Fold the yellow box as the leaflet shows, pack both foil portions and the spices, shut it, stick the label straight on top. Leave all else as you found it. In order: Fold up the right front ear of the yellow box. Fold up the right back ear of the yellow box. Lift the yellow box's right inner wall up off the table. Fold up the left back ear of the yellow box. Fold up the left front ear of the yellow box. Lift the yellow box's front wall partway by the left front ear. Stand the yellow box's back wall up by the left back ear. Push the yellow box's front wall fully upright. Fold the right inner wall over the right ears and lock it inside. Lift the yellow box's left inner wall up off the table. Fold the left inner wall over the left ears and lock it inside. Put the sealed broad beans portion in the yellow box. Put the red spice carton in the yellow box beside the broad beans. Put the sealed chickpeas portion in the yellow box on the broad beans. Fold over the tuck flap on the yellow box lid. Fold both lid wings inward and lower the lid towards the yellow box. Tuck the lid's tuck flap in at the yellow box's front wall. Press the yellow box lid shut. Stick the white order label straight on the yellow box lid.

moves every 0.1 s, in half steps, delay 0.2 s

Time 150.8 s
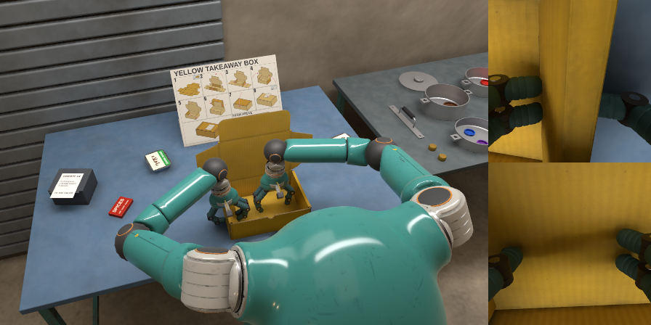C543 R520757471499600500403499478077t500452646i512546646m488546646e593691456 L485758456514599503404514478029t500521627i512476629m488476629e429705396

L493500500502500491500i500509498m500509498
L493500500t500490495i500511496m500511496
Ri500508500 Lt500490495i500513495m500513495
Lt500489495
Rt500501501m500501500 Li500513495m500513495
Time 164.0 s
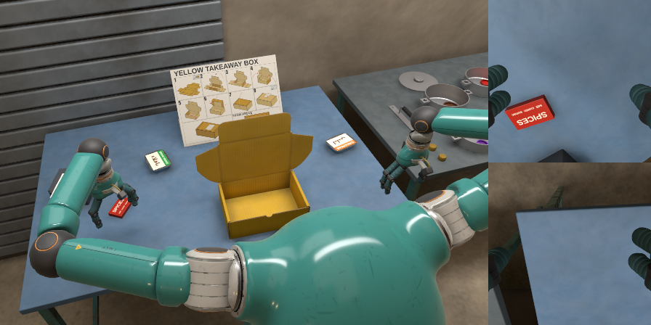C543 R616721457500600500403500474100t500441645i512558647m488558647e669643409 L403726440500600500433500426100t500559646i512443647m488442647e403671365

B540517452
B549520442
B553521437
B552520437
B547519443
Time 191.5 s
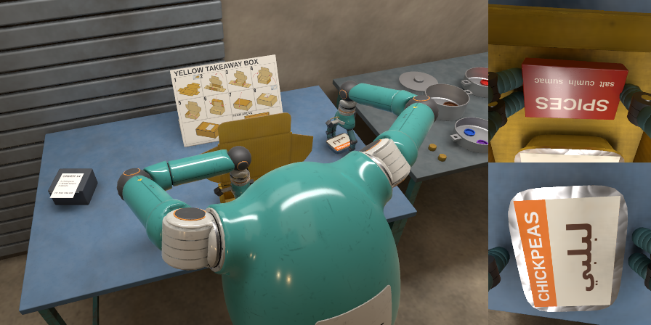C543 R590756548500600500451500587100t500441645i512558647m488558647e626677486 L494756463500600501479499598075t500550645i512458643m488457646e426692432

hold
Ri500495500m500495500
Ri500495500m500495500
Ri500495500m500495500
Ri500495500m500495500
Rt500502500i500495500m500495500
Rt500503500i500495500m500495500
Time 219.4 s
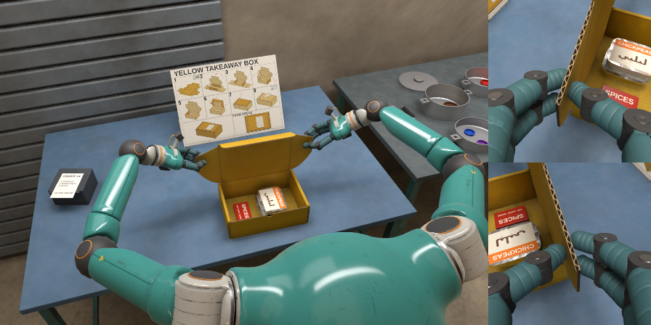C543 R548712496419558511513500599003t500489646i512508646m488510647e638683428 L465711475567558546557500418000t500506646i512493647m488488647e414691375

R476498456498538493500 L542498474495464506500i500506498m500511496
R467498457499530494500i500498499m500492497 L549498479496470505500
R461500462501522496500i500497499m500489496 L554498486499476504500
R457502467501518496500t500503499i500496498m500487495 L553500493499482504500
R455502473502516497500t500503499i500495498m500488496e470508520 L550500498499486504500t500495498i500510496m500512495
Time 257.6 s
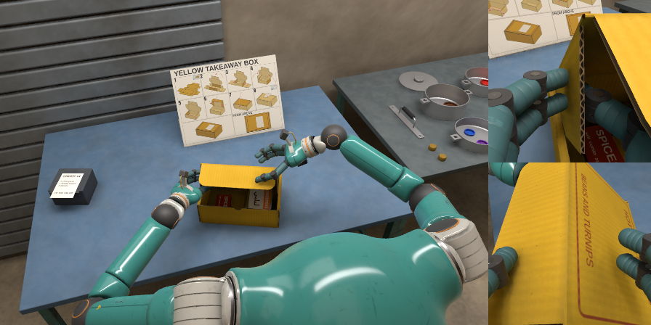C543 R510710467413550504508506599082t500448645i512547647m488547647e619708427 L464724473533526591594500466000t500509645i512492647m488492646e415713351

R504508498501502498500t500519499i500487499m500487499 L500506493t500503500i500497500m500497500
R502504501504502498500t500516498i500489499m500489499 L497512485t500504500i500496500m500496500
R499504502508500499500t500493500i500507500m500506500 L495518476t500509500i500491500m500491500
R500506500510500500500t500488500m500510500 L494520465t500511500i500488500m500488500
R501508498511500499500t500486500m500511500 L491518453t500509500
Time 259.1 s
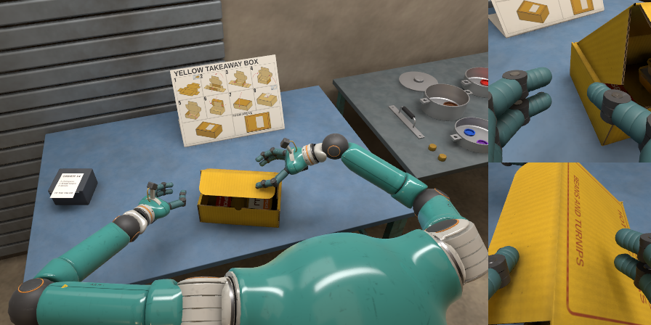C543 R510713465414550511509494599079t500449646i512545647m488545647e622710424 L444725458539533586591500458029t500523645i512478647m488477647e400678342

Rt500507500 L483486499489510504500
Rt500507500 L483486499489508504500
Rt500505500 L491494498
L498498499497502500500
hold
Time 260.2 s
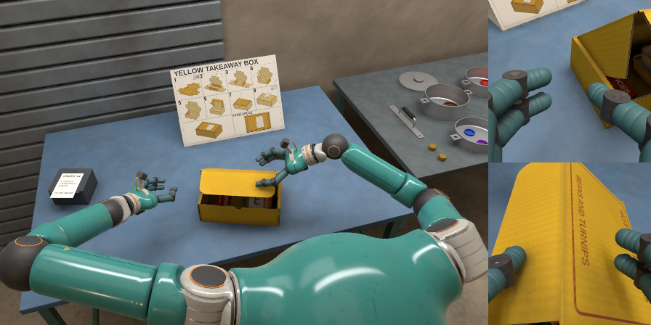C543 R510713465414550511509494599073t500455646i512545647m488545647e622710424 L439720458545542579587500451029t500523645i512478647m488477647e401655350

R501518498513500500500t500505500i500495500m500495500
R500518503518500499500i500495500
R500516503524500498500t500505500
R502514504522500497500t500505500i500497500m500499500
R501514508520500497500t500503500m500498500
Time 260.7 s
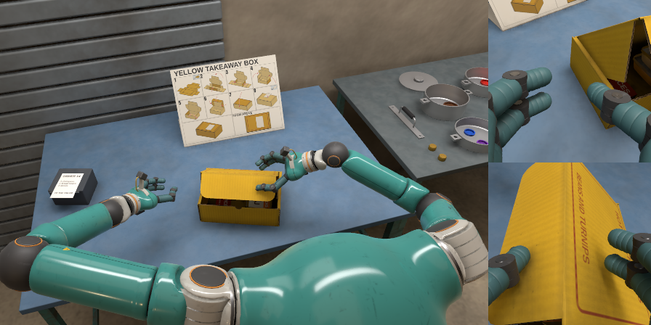C543 R510716464415548519509478597061t500459646i512538647m488536647e624712422 L439720458545542579587500451029t500523645i512478647m488477647e401655350

Rt500508499i500493499m500494499
Rt500514497i500489498m500489498
Rt500501500i500501500m500501500 L499500502
Rm500505501
Rt500494501m500506501
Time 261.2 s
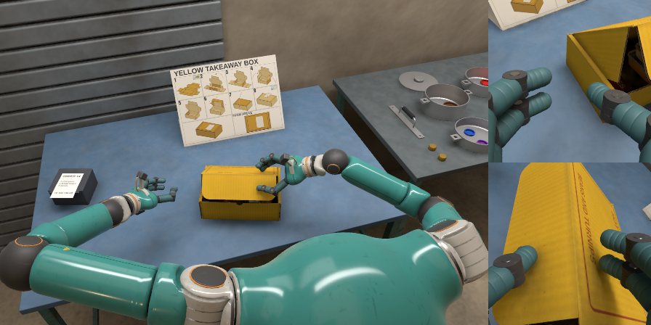C543 R510718465415547525509466594047t500466645i512531646m488530646e625714420 L439720458545542579587500451029t500523645i512478647m488477647e401655350

hold
Rm500501500
Rt500498501
hold
hold
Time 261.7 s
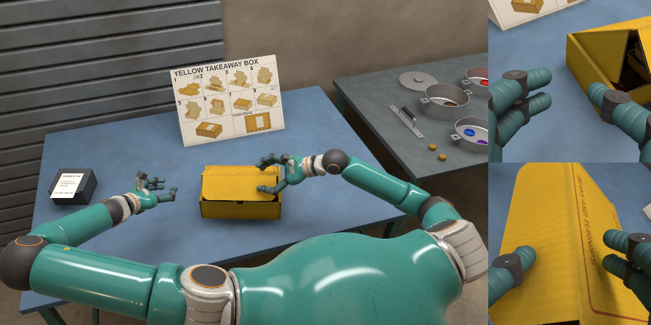C543 R510718465415547525509466594055t500463645i512535646m488535647e625714420 L438720458545542579587500451029t500523645i512478647m488477647e401655350

Rt500501500
Rt500501500 Le504486508
hold
Rt500501500 Le504484511
Le505484514
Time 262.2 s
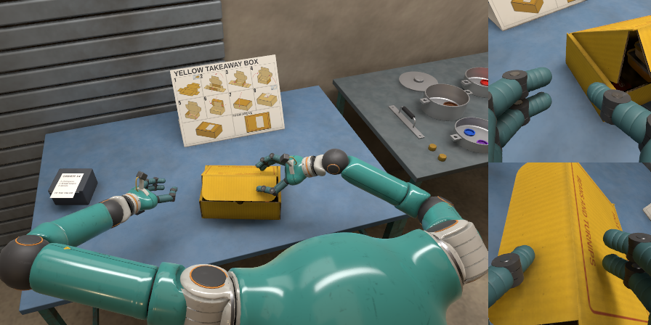C543 R510718465415547525509466594056t500462646i512535646m488535647e625713420 L439720458545542579587500451029t500523645i512478647m488477647e402654351

Rt500502499 Le506480515
Le507476513
Rt500503499 Le508478516
L505498514
Rt500503500 L522488547
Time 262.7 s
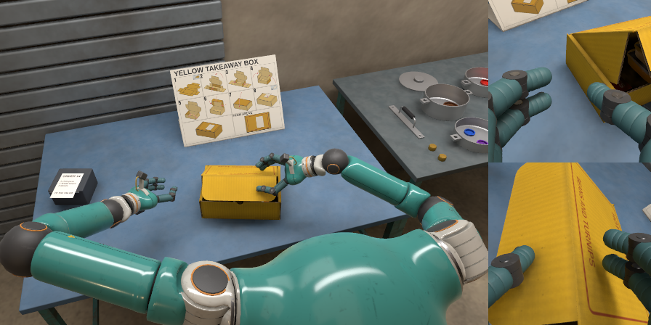C543 R510718465415547525509466594056t500462646i512535646m488535647e625714420 L439720458545542579587500451029t500523645i512478647m488477647e403649354

L536476578
L544474594
L551478597496496502500
Rt500503500 L563486596491492506500
L572500590483488509500
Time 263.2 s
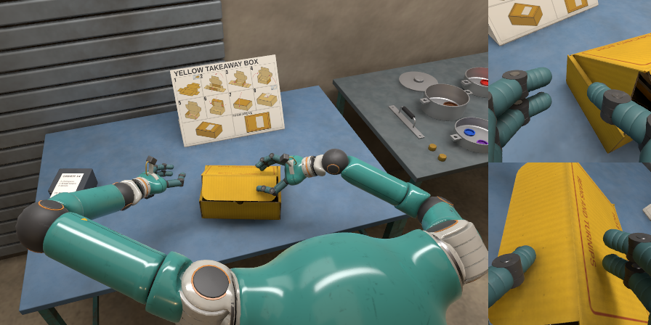C543 R510718465415547525509466594055t500463645i512535646m488535647e625714420 L445716473545542579587500450029t500523645i512478647m488477647e408648367

L582516580475484513500
Rt500503500 L588528570469480514500
L589536565467476517500e604490597
L590538564465476519500e602522588
L591546559462476516500
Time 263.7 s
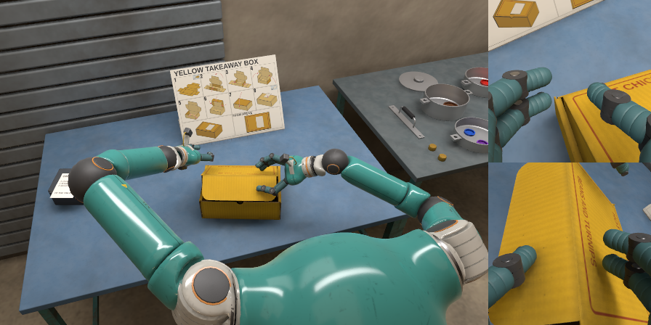C543 R510718465415547525509466594054t500464646i512535646m488535647e625714420 L466718495531560574592499461029t500523645i512478647m488477647e427643392

L589546555465478516500
L580544544472480514500
L562546527480486510500
L539546512488492506500
L520544500495496504500
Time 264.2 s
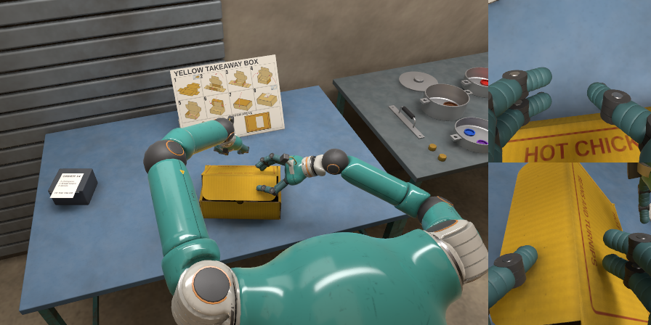C543 R510718465415547525509466594054t500464646i512535646m488535647e625714420 L489730509507583555598505480029t500523645i512478647m488477647e458654413

Rt500501500 L512538494
L509532492
L506524495
L505518496
hold
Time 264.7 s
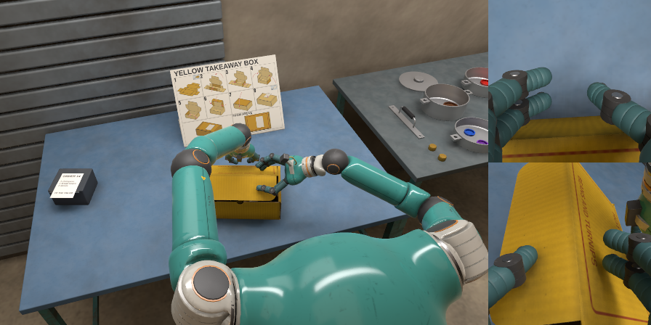C543 R510718465415547525509466594054t500464646i512535646m488535647e625714420 L496741509502587550598507484029t500523645i512478647m488477647e468663416

hold
hold
R500504503510496500500t500500499
R504506505518490499500
R503512510518492499500
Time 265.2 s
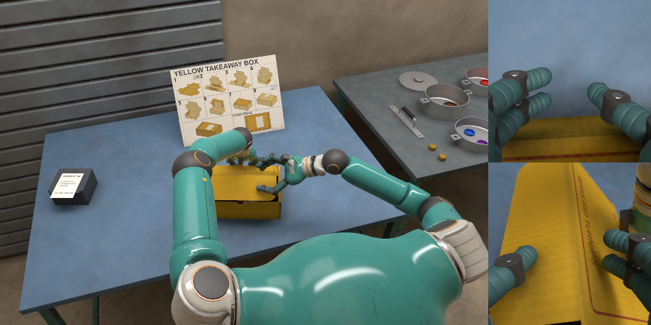C543 R510718465415547525509466594054t500464646i512535646m488535647e625714420 L496743509502587550598507484029t500523645i512478647m488477647e468664416

R501514511514496498500
R499516514t500501500 L500502500
R501516518500500500500
R501516521493502500500t500502501
R501514521490502500500
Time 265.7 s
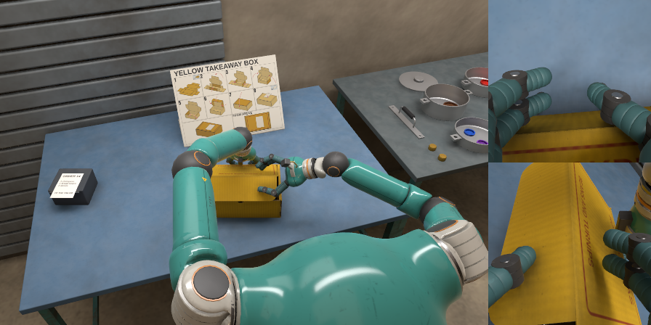C543 R511721467414545526503455589055t500463645i512535646m488535647e626714420 L496743509502587550598507484029t500523645i512478647m488477647e468664416

Lt500501500
R500504507
R499502504500500500500t500504500
R499502504
Rt500505500 Lt500501501
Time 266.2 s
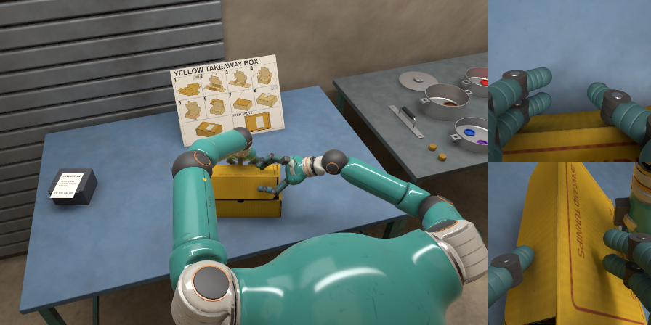C543 R511723470414546524504460591056t500462646i512535646m488535647e625713421 L496743509502587550598507484029t500523645i512478647m488477647e468664416

R499502504503500500500t500502500i500496500m500496500
R502502504513498500500t500501500i500493500m500493500
R504504505523498500500t500505499i500497500m500497500
R504506505526498499500t500512498i500495499m500495499
R502506507526500499500t500518496i500492498m500492498
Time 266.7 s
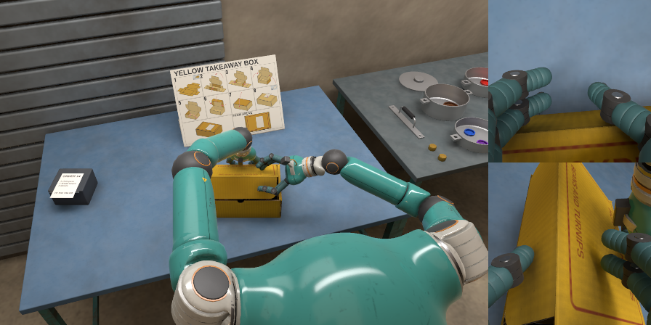C543 R511723470414545524503457590054t500462646i512532647m488533647e625713421 L496743509502587550598507484029t500524646i512478647m488477647e468664416

R503504510526500499500t500518496i500491498m500491498
R501504511526500499500t500517496i500489498m500489498 Lt500500499
R501506511527500498500t500514497i500491498m500490498e504504491
R501506508526502499500t500512498i500492499m500489498e504506491
R502504507516502499500t500510498i500494499m500489498
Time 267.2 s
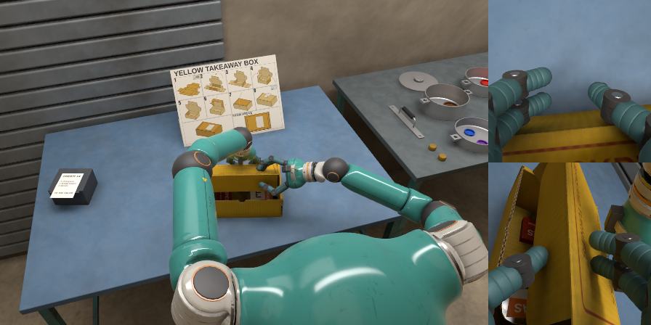C543 R511724471414539533502438578030t500476643i512522645m488524645e627716418 L496743509502587550599507484029t500524646i512478647m488477647e468664416

R503506502506500499500t500506499i500497500m500493499
Rt500502500i500499501m500496500
Rt500500501i500502501m500498500
Rt500499501m500499500 L498496499
R506512499503498500500t500501500i500500499m500499500 L492476504
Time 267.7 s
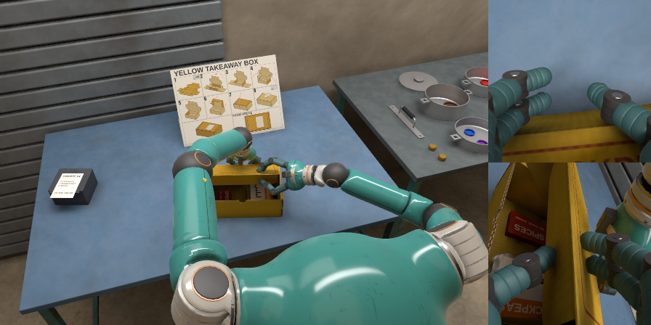C543 R511724472414535538502428570020t500481643i512516644m488520645e627716417 L496743509502587550599507484029t500523645i512478647m488477647e468664416

R508518496506496499500t500501499m500500499 L482452507502502501500t500501501e488464496
R506520492500496500500t500500499i500501499m500500499 L466434504504504505500
R504518488490498500500t500499499i500502500m500501499 L451432495506506512500
R501516486481500498500t500498499i500503500m500501499 L435446480510510520500t500499500
R501512486474500498500t500488500i500514501m500510500 L421456468513516525500
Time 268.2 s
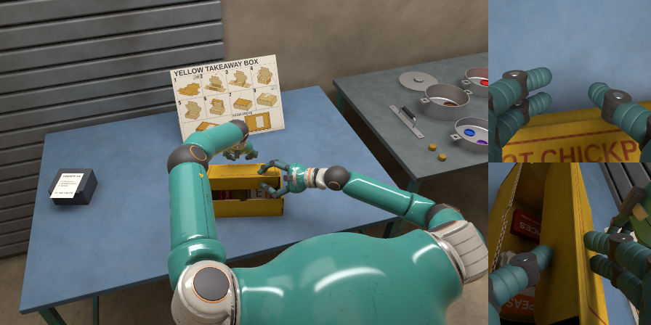C543 R512726471413534536500427568027t500478644i512519645m488524646e629716416 L492734509501586551598509483030t500524646i512478647m488477647e465657415

R501506488467500500500t500480500i500524501m500516500 L414462462515518527500
R501504488464500500500t500478500i500519501m500516499 L413466459514516528500
R500502490463500499500i500510501m500513500 L413468459514516528500e428464453
R500502490463500499500t500497501 L414468457515518529500e419480448
R497502490463500499500t500504501 L422472450517520533500e423484443
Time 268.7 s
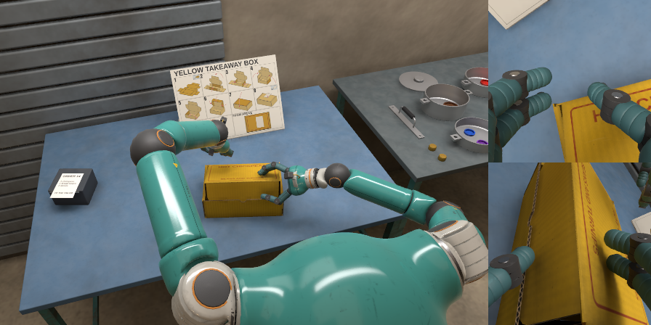C543 R513729467413542527500446584064t500459645i512539646m488541646e629714417 L471721502490578562590533473029t500524646i512478647m488477647e450639406

R499506492463500499500m500499500 L436478439518522539500e421500439
R499506494466500499500m500496500 L458486433521524541500e428512443
R499512494468498499500m500494500 L476498429521524541500e436526449
R500514497473498499500t500501500m500493501 L495506428521524541500e444534455
R500514497476500499500m500491501 L504508425523524543500
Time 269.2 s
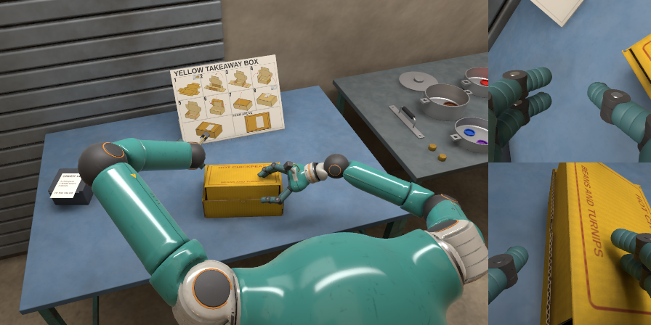C543 R513730465413548512500477597072t500457645i512541647m488550646e627712420 L452714487480561577568565466029t500524646i512478647m488477647e428637391

R498514499478500499500m500490501 L510508424523526543500
R498518499481500498500m500490500 L513512424523526543500
R498518499m500490500 L512512429522524540500e469546474
R498518499494500501500 L511512433520522536500
R500516500m500494500 L508508443517518531500e478538476
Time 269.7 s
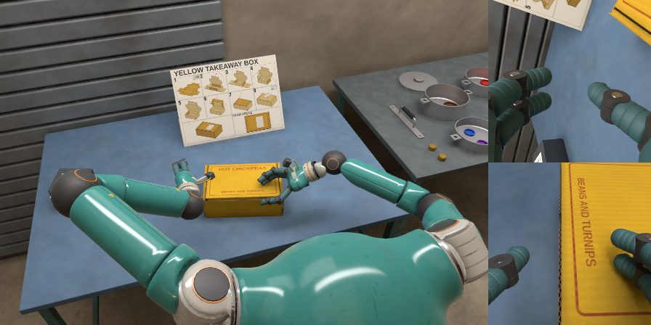C543 R513733464413550501500498600068t500458645i512541647m488544647e624712421 L452716467481535592529591472029t500524646i512478647m488477647e417646382

R502508501500500500500 L507504458513514525500e481532475
R501510498m500497500 L504504478507508513500
Rm500498500
Rm500499500
hold
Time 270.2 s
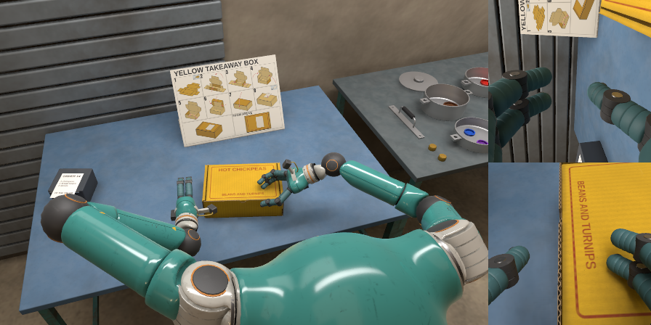C543 R512735464413549500500499600065t500458645i512541647m488539646e624713421 L454717453488518598503598483029t500524646i512478647m488477647e411656376

hold
Rm500500501
hold
Rm500501500 L499500502
Rm500501500
hold
Rm500501501
Rm500502501
R502492501t500505500i500495500m500495500 L506502499t500499500i500501500m500501500
R502466501m500495500 L518504496
R504436511504494501500t500505500i500495500 L529506492
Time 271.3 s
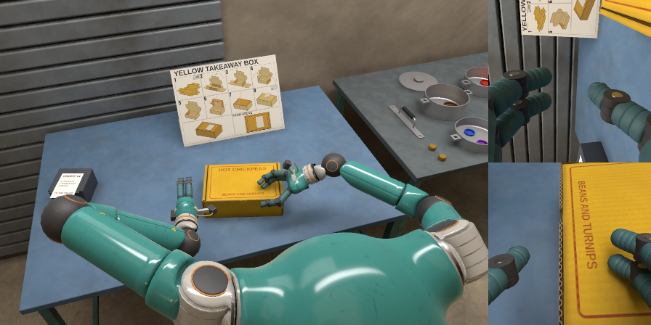C543 R512735464413549500500499600066t500458645i512541647m488540646e624713421 L454717454488517598503598483029t500524646i512478647m488477647e411656376

R513426525516486502500t500505500i500495500m500495500 L534506491m500501500
R523444543529474502500t500505500i500495500m500495500 L534506491
R529468557539466502500t500505500i500495500m500495500 L533508490
R533486563542462504500t500505500i500495500m500495500 L529508492e516512525
R535492562544462506500t500505500i500495500m500495500 L528506493e516510525
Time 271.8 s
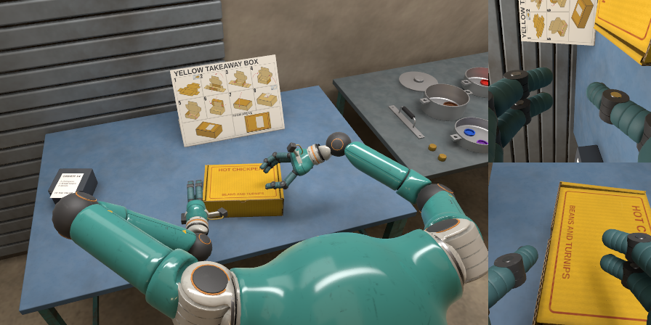C543 R516721470413549495486484598050t500466645i512534647m488533647e624707425 L462719451488517598502598483027t500523646i512478647m488479647e413660380

R530494556539466505500t500505500i500495500m500495500 L525504494e513510520
R523496543533472503500t500505500i500495500m500495500 L520504493
R514496528522482501500t500505500i500495500m500495500 L514502495
R506500512510492500500t500505500i500495500m500495500
Rt500505500i500495500m500495500
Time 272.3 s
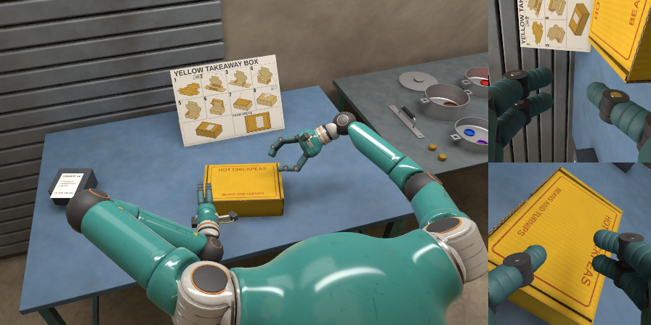C543 R524719484414549486460452578036t500473645i512527647m488526647e616701431 L469720449488517598503598483027t500523646i512478647m488479647e417663386

R500500500t500505500i500495500m500495500
Rt500505500i500495500m500495500 L500502500
Rt500505500i500495500m500495500
Rt500505500i500495500m500495500
R500502503t500505500i500495500m500495500 L501502498
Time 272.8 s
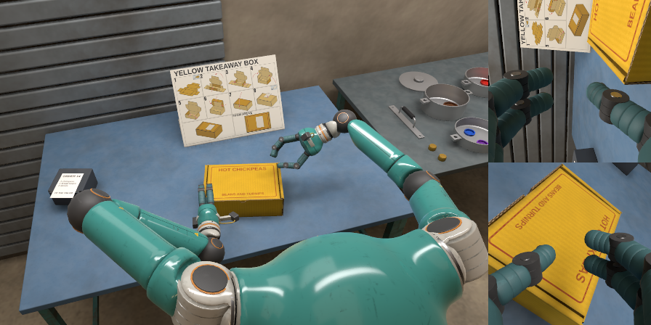C543 R525719485415550486458450576023t500480645i512520647m488519647e615700431 L469720449488517598502598483027t500523646i512478647m488479647e418664386

Rt500505500i500495500m500495500
Rt500505500i500495500m500495500
Rt500505500i500495500m500495500
Rt500505500i500495500m500495500
Rt500505500i500495500m500495500
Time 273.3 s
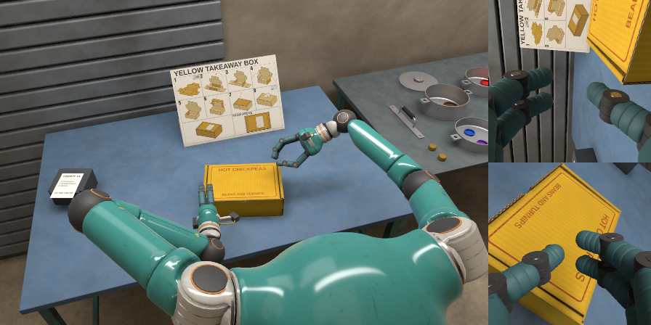C543 R525719485415550486458450576009t500487645i512513647m488512647e615700432 L469720449488517598503598483027t500523646i512478647m488479647e418664387

Rt500505500i500495500m500495500
Rt500501500i500499500m500499500 B500501500
Rt500505498i500496498m500496498 B500504500
Rt500510495i500492496m500492496 B501507499
Rt500515492i500488494m500488494 B501509499
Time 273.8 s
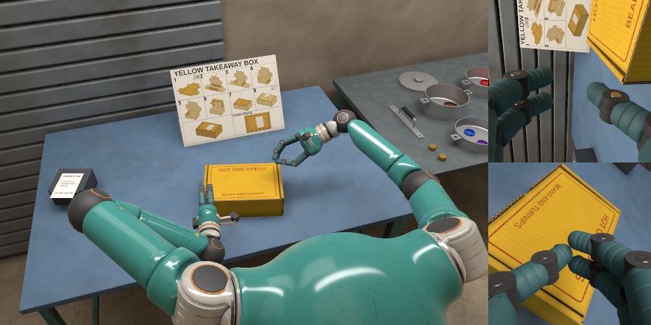C543 R525719485415550486458450576000t500494645i512507647m488506647e615700432 L469720449488517598502598483027t500523646i512478647m488479647e418664386

Rt500511494i500491496m500491496 B502512498
Rt500504498i500497499m500496499 B502515498
Rt500499501i500500501m500500501 B502517498
B502519498
B502521497
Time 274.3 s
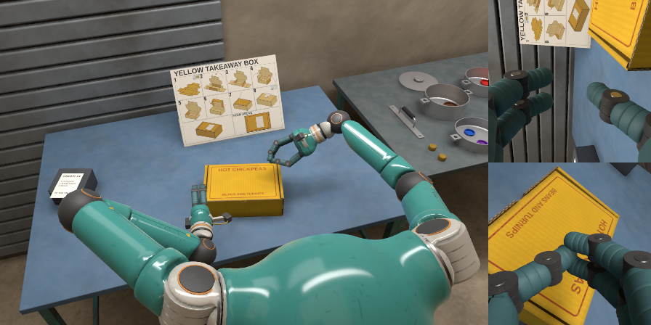C543 R519719485414550486459450576000t500497644i512504645m488504646e610700431 L463720449489518598502598483027t500523646i512478647m488479647e412664387

Rt500502499m500498499 B503524496
Rt500502499 B503526496
B503528497
B504530497
B504532496
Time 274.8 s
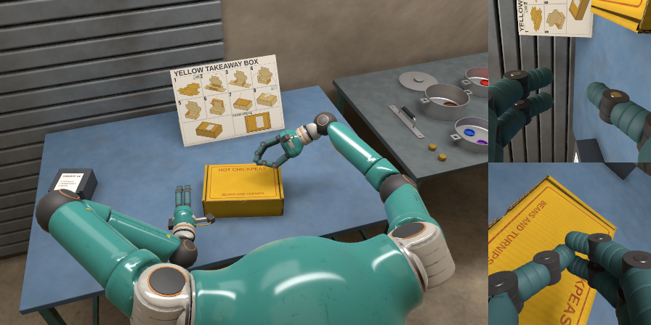C543 R509719484414550487460450577000t500496645i512505646m488504646e599700429 L453720448490518598502598483027t500523646i512478647m488479647e401664387

B504533495
B504534495
B504535495
B505537495
B505538495
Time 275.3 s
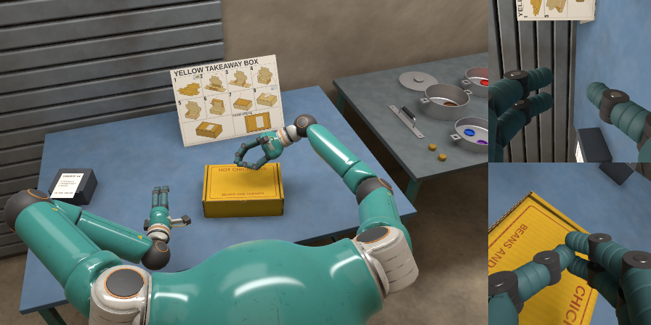C543 R493719483414550489461450577000t500496645i512505646m488504646e583700426 L436720448491518598502598483027t500523646i512478647m488479647e384664388

B505539495
B505540495
B505540495
B504540495
B504539495
